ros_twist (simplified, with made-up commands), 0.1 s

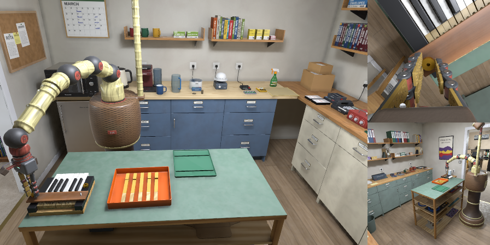R 811 -243 98, -1 0 -100, 52 85 0, 22. Base. Camera 1715 334 853, -90 10 -42, 10 99 2

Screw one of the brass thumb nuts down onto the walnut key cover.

twist: {linear: {x: 0.000, y: 0.004, z: -0.011}, angular: {x: 0.00, y: 0.00, z: 0.00}}
gripper: {position: 0.016}
cmd_vel: {linear: {x: 0.000, y: 0.000}, angular: {z: 0.00}}
